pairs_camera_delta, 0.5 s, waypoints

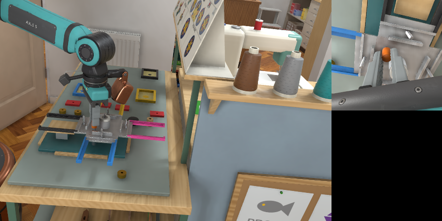R -217 29 1001, -12 88 46, -44 -46 77, 15. Camera 620, 11 -88 -46

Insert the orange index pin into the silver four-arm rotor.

position x=-1 y=+10 z=+5 grip=-15
